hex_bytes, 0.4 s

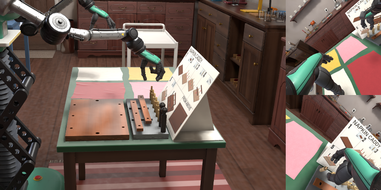R 54 517 1641, 0 100 -1, 99 0 11, 39, tips 15 20 124, 24 74 125, 6 74 125, -10 40 66, -21 39 60. L -198 376 1936, 1 100 0, -99 1 -12, 96, tips 15 12 123, 21 -106 124, 4 -106 125, -13 -107 122, -28 -104 102. Base. Camera 1406, 1 34 94, 100 -3 0

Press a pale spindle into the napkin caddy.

7FF81F9557EF8117FBC4E8078527F67FA7D97FA8007D67FB8017FC7F27FF8077F0800800800800800800000800800800800800800800800800800800800800800800800800800
